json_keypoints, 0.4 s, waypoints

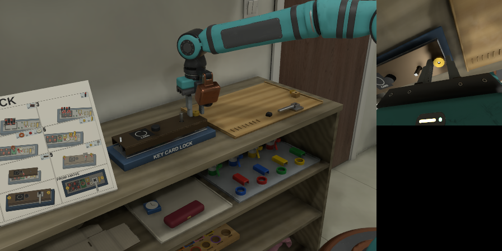R 715 108 82, 0 0 -100, -47 -88 0, 32. Base. Camera 32 1051 592, 54 -72 -43, -81 -59 -4
{"arm": {"points": [714.6, 107.7, 201.6, 727.0, 130.9, 81.6, 702.6, 84.8, 81.5]}, "base": [0.0, 0.0, 0.000]}

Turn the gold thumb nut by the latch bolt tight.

{"arm": {"points": [714.5, 108.1, 201.2, 725.6, 119.2, 81.2, 703.7, 97.6, 81.1]}}
